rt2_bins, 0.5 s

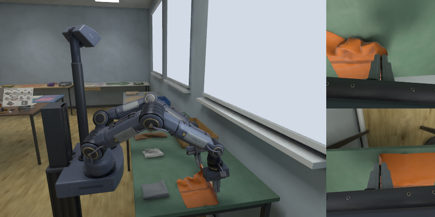R 607 -359 86, 14 3 -99, -99 1 -14, 2. L 608 -140 86, 13 -35 -93, 99 -1 15, 2. Base. Camera 198 -1098 688, 19 95 -25, 98 -20 0

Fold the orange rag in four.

0 152 128 103 136 116 129 255 153 128 102 121 116 126 251 128 128 128
